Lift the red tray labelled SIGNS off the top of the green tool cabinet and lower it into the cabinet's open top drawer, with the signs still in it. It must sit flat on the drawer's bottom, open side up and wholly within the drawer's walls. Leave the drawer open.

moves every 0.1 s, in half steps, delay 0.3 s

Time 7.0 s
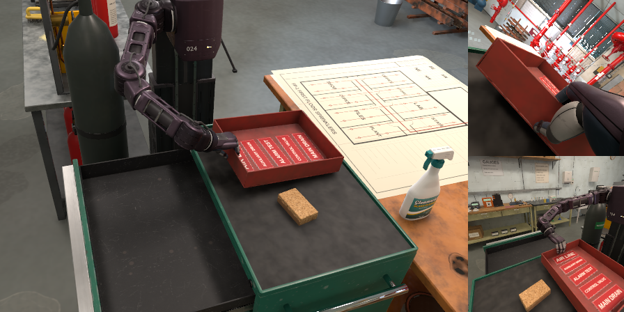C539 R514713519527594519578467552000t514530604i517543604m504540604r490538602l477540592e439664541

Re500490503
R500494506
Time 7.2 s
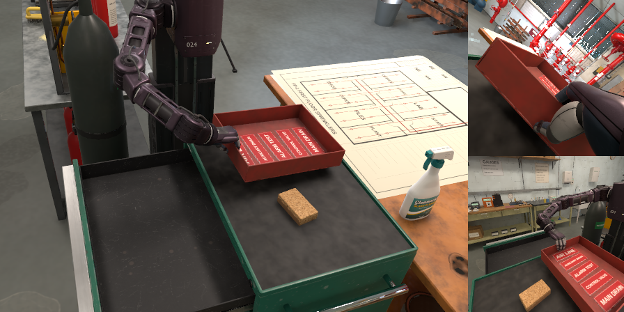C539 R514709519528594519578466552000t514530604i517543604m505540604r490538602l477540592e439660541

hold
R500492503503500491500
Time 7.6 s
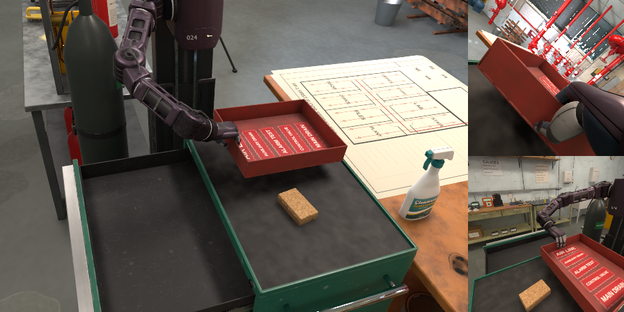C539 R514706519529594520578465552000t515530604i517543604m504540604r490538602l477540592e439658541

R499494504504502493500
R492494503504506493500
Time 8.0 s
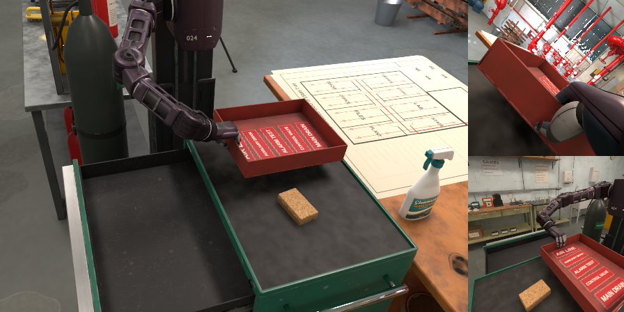C539 R514706519530593520578464552000t515530604i517543604m504540604r490538602l477540592e439658541

R460494495504528490500t503539475i499484492
R452494492504536490500
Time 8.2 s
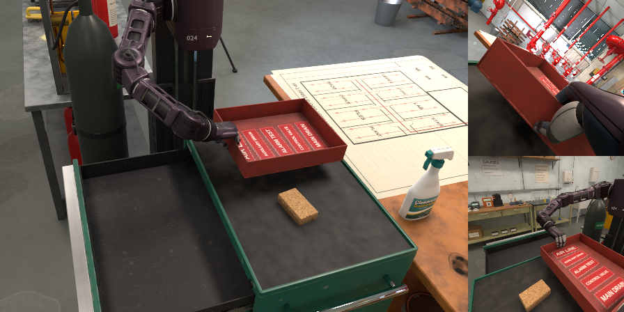C539 R513706519530593520579464550000t514530604i517543604m504540604r490538602l477540592e436658541

R446494489503540489500
R443494489501540490500
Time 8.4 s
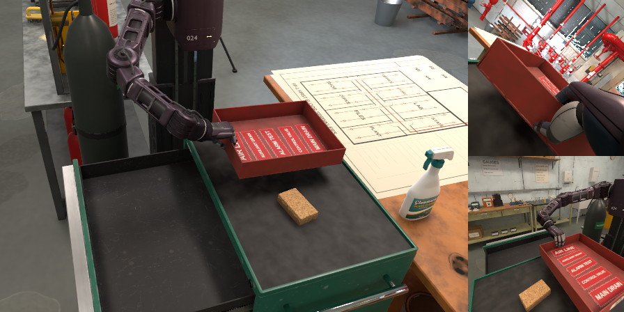C539 R510706518533593517582463544000t514530604i517543604m504540604r490538602l477540592e430658542

R443494489503540491500
R445494491503540491500
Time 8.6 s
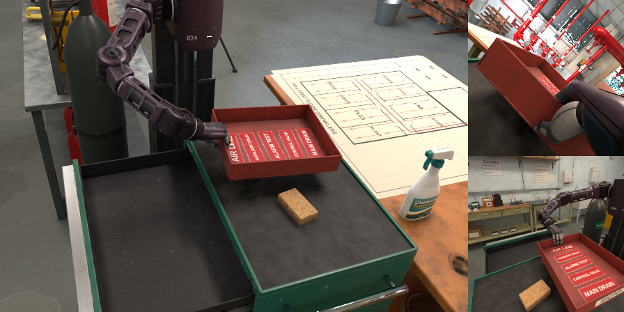C539 R505706517536592513587462532000t514530604i518543604m505540604r490538602l477540592e421658544

R448494491501540493500
R446494489499540493500
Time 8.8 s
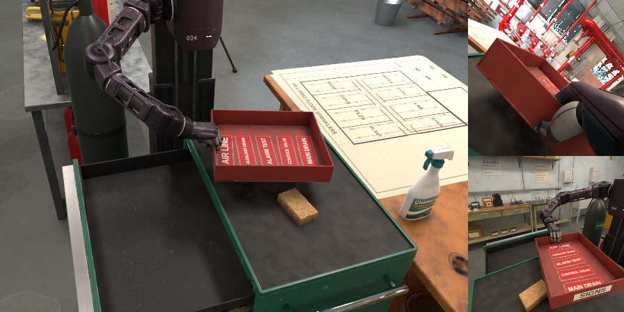C539 R500706515538592508590461520000t514530604i518543604m505540604r490538602l477540592e413657547

R446494489499542493500
R445492491499542493500t502539474i498485492l501499499
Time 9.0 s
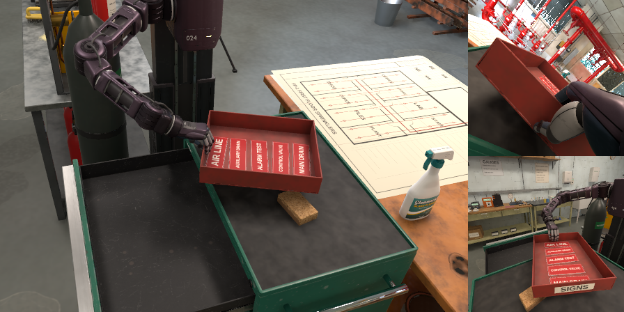C539 R494706513540592503592460507000t514530604i518543604m505540604r490538602l477540592e406656550

R448492491499540493500
R448492491497540494500
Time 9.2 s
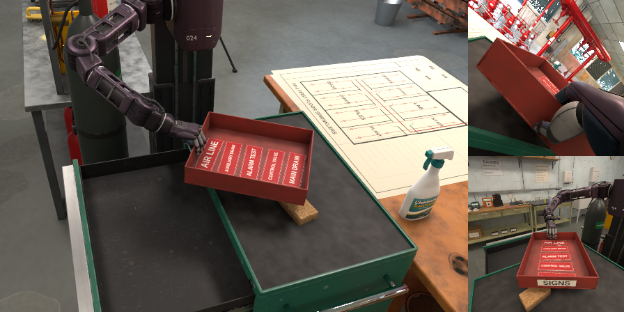C539 R489706512539592498592460494000t514530604i518543604m505540604r490538602l477540592e400654553

R448492491497540494500
R450490491497540494500i498486493
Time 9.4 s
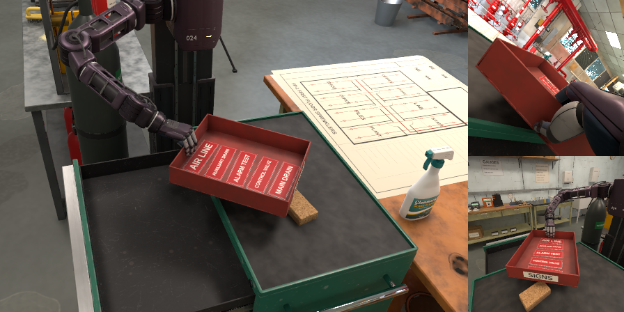C539 R483706510539592492590460480000t514530604i518543604m505540604r490538602l478540591e396652556

R452490492497540494500
R453490493496540493500
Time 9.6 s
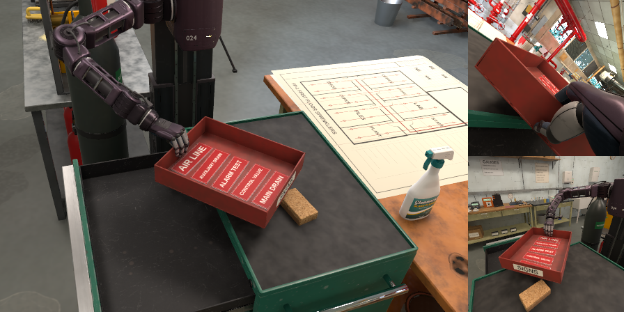C539 R477707508537592487586461468000t514530604i518543604m505540604r490538602l477541591e392649559

R453490493496540493500
R452490492496540496500
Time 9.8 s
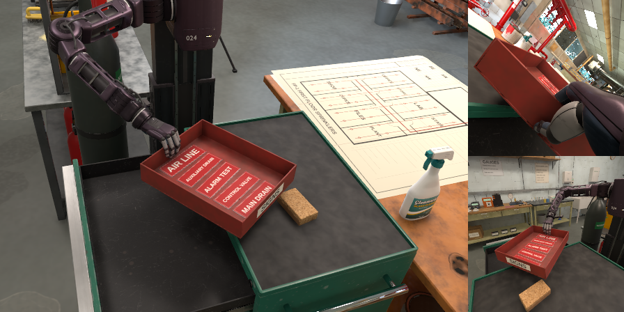C539 R471707507535592482581461456000t514530604i518543604m505540604r490538602l477541591e390644560

R455502492494538497500t502539475i499485493m500490494
R457518492494536497500e489512511
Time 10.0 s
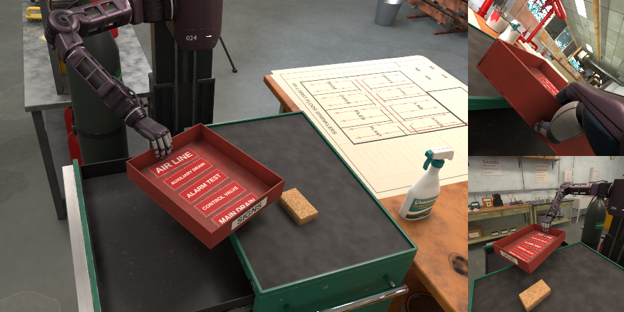C539 R466707505533592477573460445000t514530604i517543604m505540604r490538602l477540591e390639561

R467542493496528496500e486546509
R467570499496522499500
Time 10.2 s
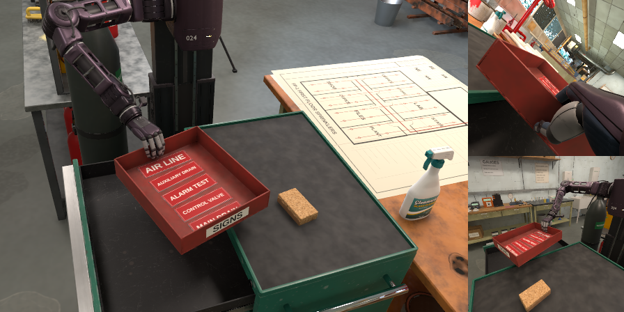C539 R461707504529592474565461435000t514530604i517543604m504540604r490538602l477540591e389635562

R479582496494518497500e499580504
R489594497493512499500i498487494l500499500e507598501
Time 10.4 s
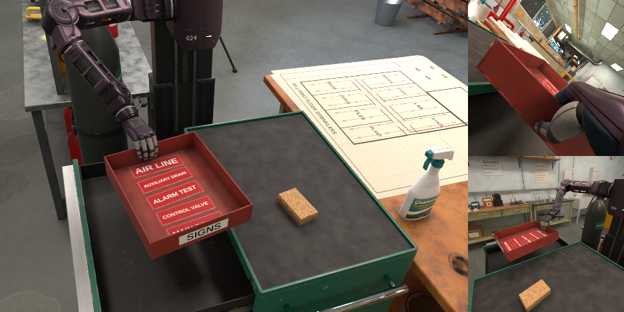C539 R457709502526592470557460428000t514531604i518543604m504540604r490538602l478540591e389638562

R493604501e514596500
R497604503491502497500e527588495
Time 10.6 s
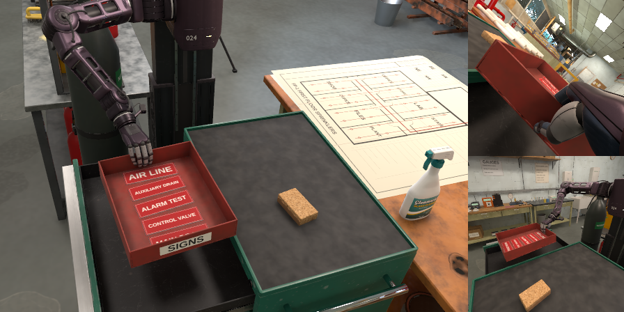C539 R453718502524592469552461424000t514530604i518543604m503539604r490538602l477540591e389645561

R501588504493500496500i499485492m501491493e530570493
R503574506494500497500e527558495
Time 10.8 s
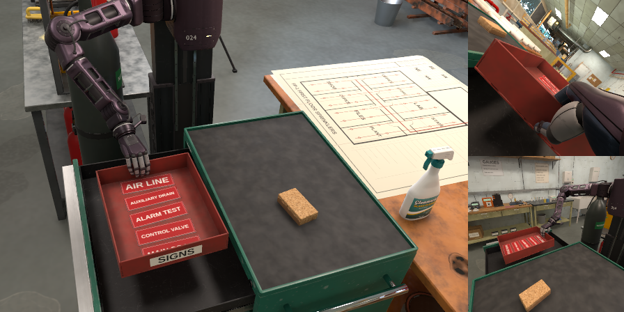C539 R452729501522592469549462421000t514530604i518543604m503539604r490538602l477540591e391654561

R504550504e521546498
R504532504i499487494e516534501
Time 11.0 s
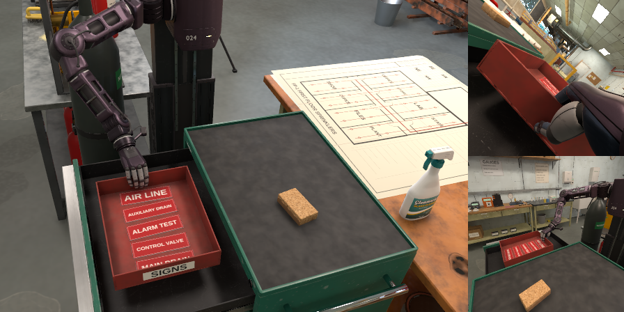C539 R452740501522592468548462421000t514530604i517543604m503539604r490538602l477540591e394661560

R503516503493500499500e510522501
R501512504e507518501
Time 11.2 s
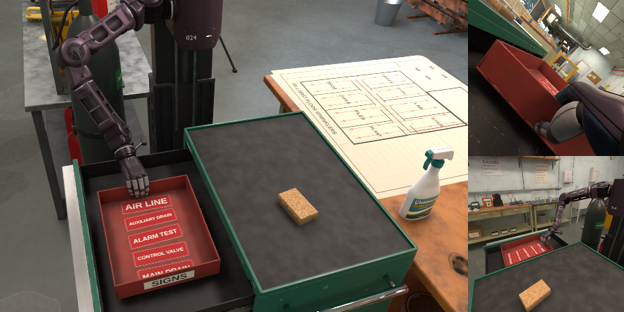C539 R452747501522593469548462421000t514530604i518543603m504539604r490538602l477540591e397665559

R500504503494502500500i500484492m501489493e501510501
R501500504e500506503
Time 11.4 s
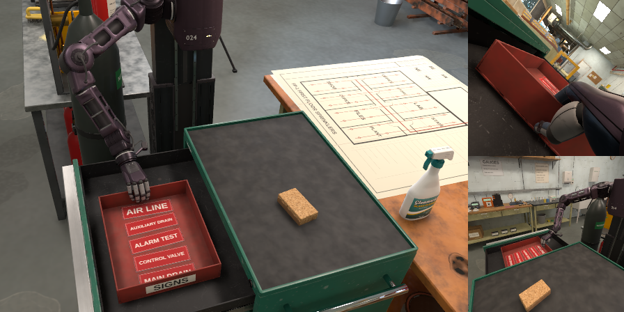C539 R452750501522592469549462421000t513530604i517543604m504540604r490538602l477540592e398667559

Re500508503
R501498504494500500500i499485493l500499499
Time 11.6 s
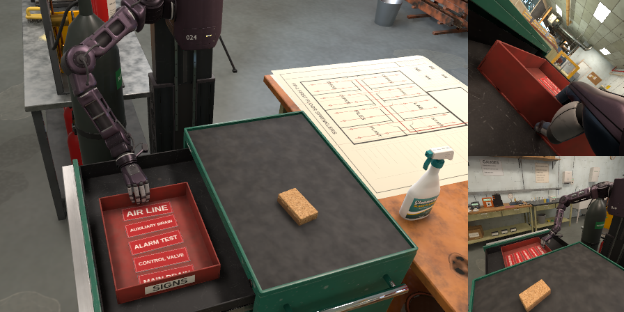C539 R452752501522592468549462422000t513531604i516543604m503540604r490538602l477540592e398668559

hold
hold
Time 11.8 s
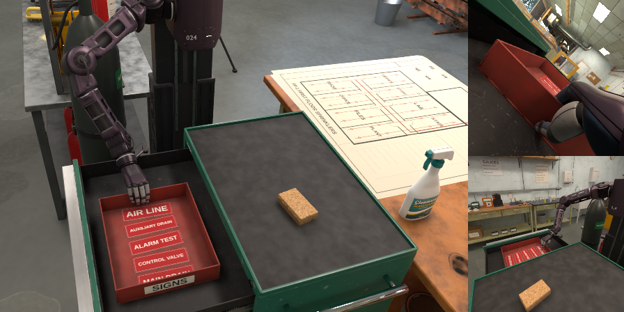C539 R452752501521592468548462421000t513531604i517543604m504540604r490538602l477540592e399668559

R503498503496500499500i498486494
R503500503497500503500t500526488i498492497m501493496r500498499
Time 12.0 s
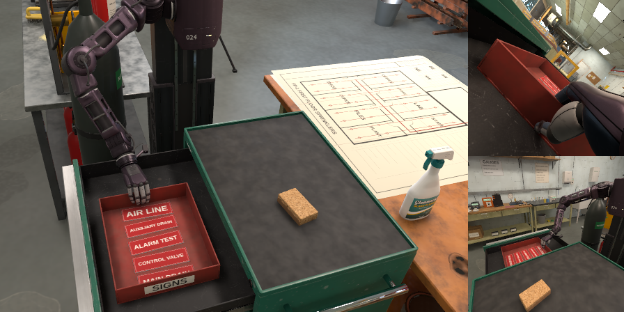C539 R452752501521592468548461421000t513531604i518543604m504540604r490538602l477540591e398668559

R503498503t500505498i500499499m500499499r500499500l500499500
Rt500498500i501502500m499501500r500502500l500502500
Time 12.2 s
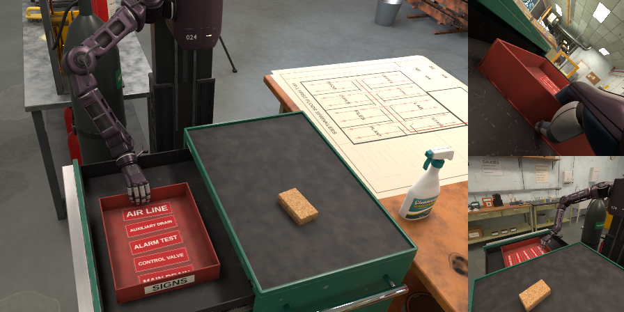C539 R452752501521592468548462421000t513531604i519543604m504540604r490538602l477540591e398668559

R503496503t500497500i501504500m498503500r500504500l500504500
Rt499494500i501508500m499511500r500510500l499508500
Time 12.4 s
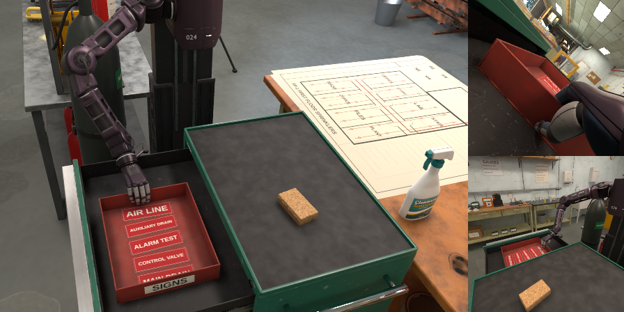C539 R452752501519593468549463421000t514530604i517544604m506541604r489539602l477540591e399668559

R501494501t499482500i501521501m499522501r500522501l499523501
R501490501t499485500i500518501m500517501l499522501
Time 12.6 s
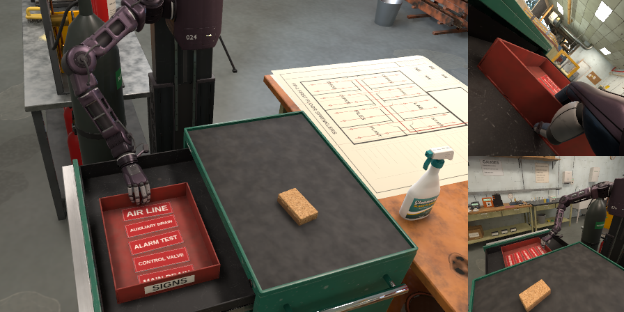C539 R452752501519593468549462421003t514528604i518545604m504542604r490539602l477541591e399668559

R501484501500500500500t499491500m500513500r501512500l500514501
R501472501i499503500m500506500r500508499l501507499
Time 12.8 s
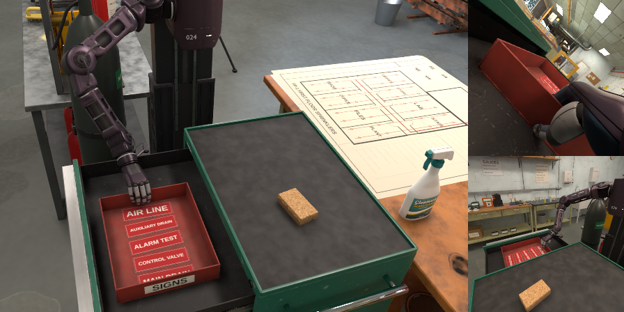C539 R452751501520592467549462422012t514525604i519550604m504548604r489546602l476546591e398668559

R501454501i499500500
R501434501t500501500
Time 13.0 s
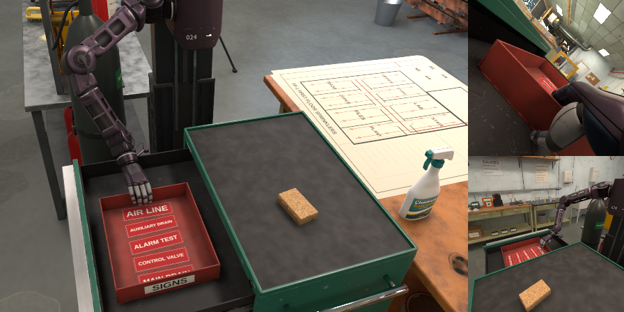C539 R452750501520592467549461422037t513513604i519564605m503561605r490560603l476563592e398667559

R500416506
R499404510
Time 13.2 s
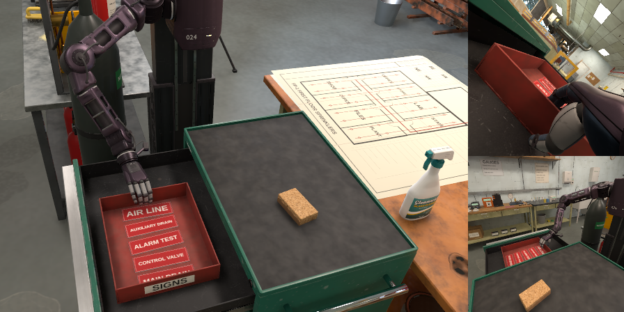C539 R452747501520592467549462422040t512512604i518566605m503565605r490564602l476566592e396664559

R497406517
R495414523
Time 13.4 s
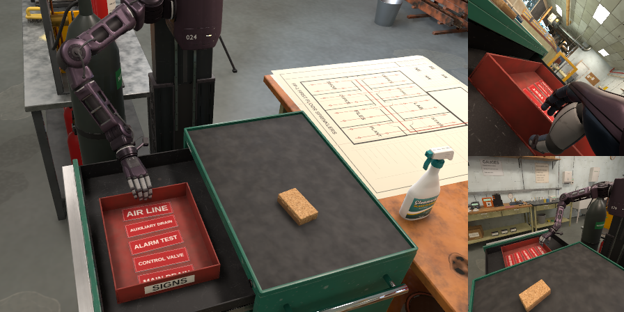C539 R452740501519592467549462422040t512513604i518565605m503565605r489566602l476567591e393659560

R492432528
R490450530
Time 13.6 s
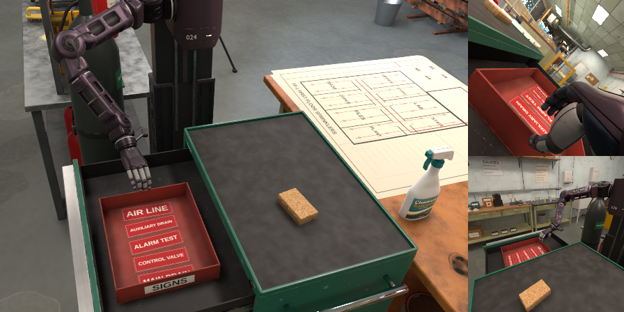C539 R451731502519592467549462422039t513513604i518565605m503565605r489566602l476567591e389653563

R493468527e473496533
R497482520
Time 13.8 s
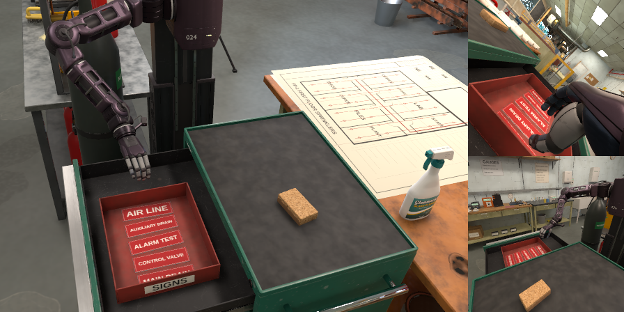C539 R451723505519592467549462422039t513513604i518565605m503565605r489566602l476567591e385649566

hold
hold
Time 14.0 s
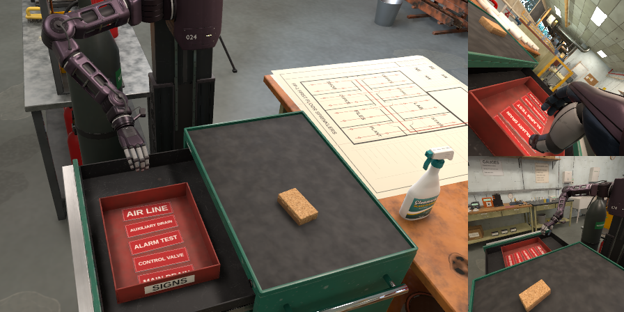C539 R450718508520592467549462422039t513513604i518565605m503565605r489566602l476567591e382648569

hold
R501498501
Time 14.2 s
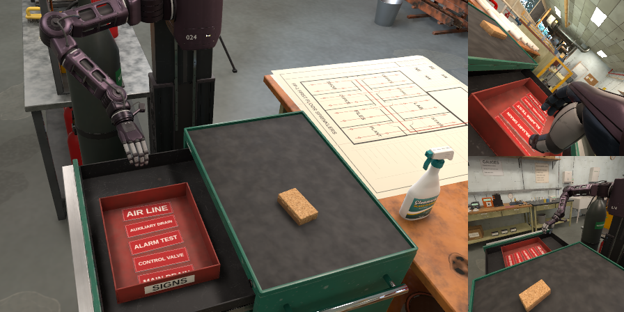C539 R449717509520592467549462422039t513513604i518565605m503565605r489566602l476567591e381648571

hold
hold
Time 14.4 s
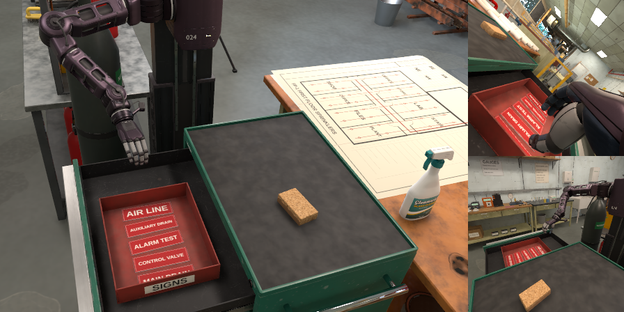C539 R449717509520592467549462422039t513513604i518565605m503565605r489566602l476567591e381648571

R501500501
hold
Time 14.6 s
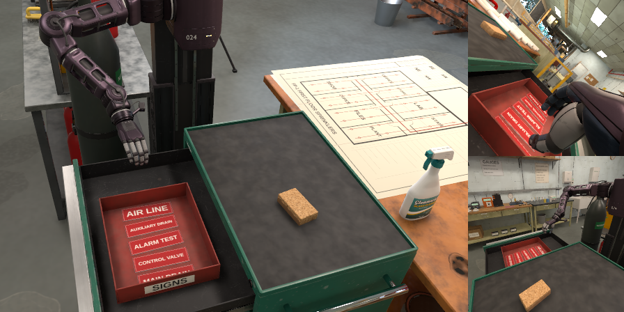C539 R449717509520592467549462422039t513513604i518565605m503565605r489566602l476567591e381648571

hold
hold
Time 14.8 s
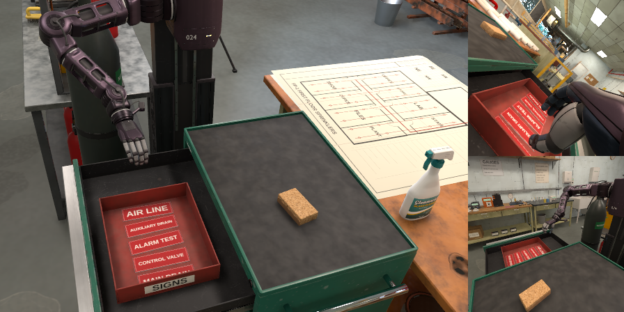C539 R449717509520592467549462422039t513513604i518565605m503565605r489566602l476567591e381648571

hold
hold
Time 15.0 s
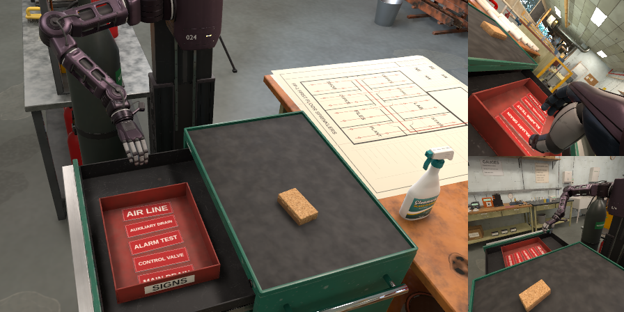C539 R449717509520592467549462422039t513513604i518565605m503565605r489566602l476567591e381648571

hold
hold
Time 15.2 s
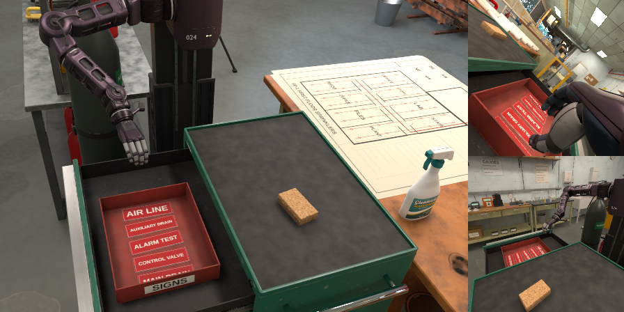C539 R449717509520592467549462422039t513513604i518565605m503565605r489566602l476567591e381648571

hold
hold
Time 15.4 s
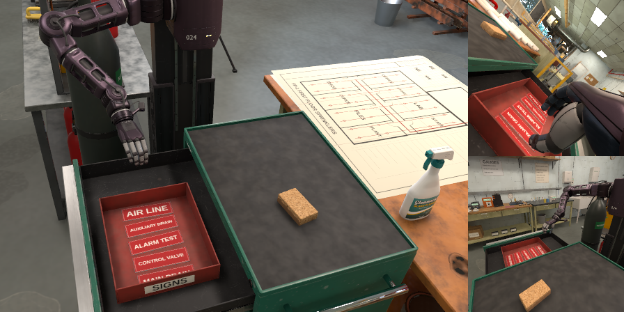C539 R449717509520592467549462422039t513513604i518565605m503565605r489566602l476567591e381648571

done
